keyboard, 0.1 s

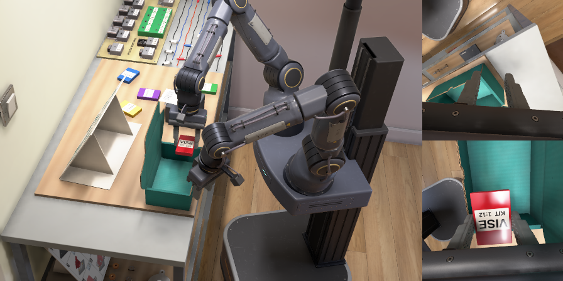R -12 1206 1334, -2 99 -13, -99 0 15, 53. L 39 1146 1075, -12 98 16, -70 3 -72, 36. Base. Camera 1330, 4 67 75, 100 -6 0

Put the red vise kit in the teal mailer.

R> a3 f2 s26 x2
